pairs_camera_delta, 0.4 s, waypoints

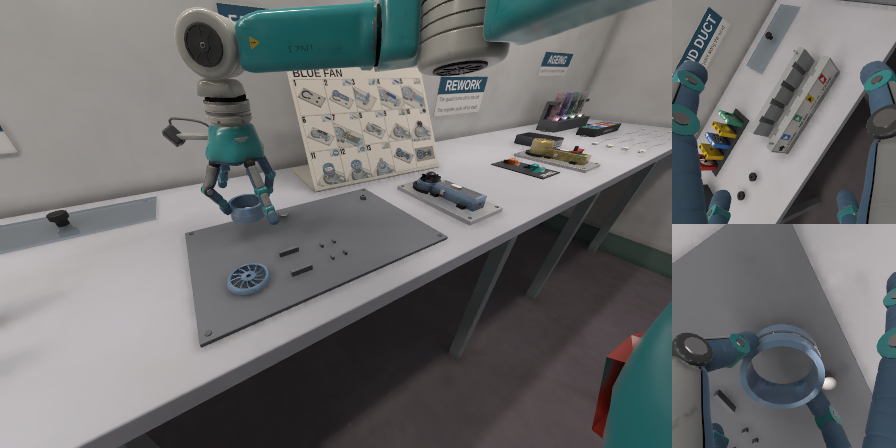R -153 -38 420, -3 84 54, 70 -37 61, 50, tips 0 -32 122, 86 0 116, 0 31 123, -82 0 119. L -411 -15 -207, -14 13 98, 98 -11 15, 126, tips 0 73 123, 73 0 123, 0 -73 123, -73 0 123. Base. Head -38 32. Camera 247, 0 -85 -52

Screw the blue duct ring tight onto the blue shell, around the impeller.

R: position x=+77 y=-73 z=+0 rotation rx=+18.0 ry=-14.0 rz=+5.8 grip=-15 thumb thumb_x=+0 thumb_y=+28 thumb_z=-13 index index_x=-7 index_y=+0 index_z=+4 middle middle_x=+0 middle_y=-38 middle_z=-21 ring ring_x=-3 ring_y=+0 ring_z=-2 | L: position x=+1 y=+0 z=+0 rotation rx=+0.0 ry=+0.0 rz=+0.1 | base forward=+0 left=+0 turn_left=+0.0
